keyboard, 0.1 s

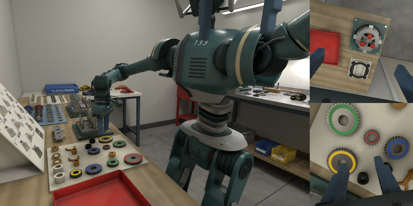R -217 305 758, 0 100 0, -20 0 -98, 40. L 126 -54 325, 0 100 0, 51 0 -86, 110. Base. Camera 379, 1 23 97, 100 -3 0

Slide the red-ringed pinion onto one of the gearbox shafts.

R> d4 f7 s7
